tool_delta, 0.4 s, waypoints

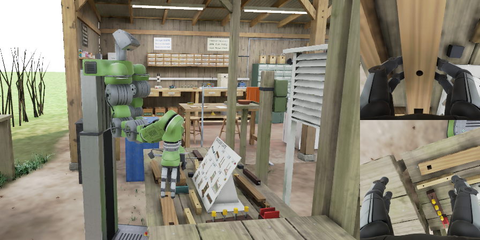R -30 450 1049, 0 100 0, 13 0 99, 126, tips 18 -74 147, 18 74 147, -18 74 147, -18 -74 147. L -17 602 1665, 1 100 0, 99 -1 14, 50, tips 18 32 146, 18 -34 146, -18 -34 146, -18 32 145. Base. Camera 1364, 0 18 98, 100 -1 0

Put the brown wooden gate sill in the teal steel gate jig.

R500500499500500500500 L500499517500500500485t500452473i500564456m500563456r500438457 B500500500
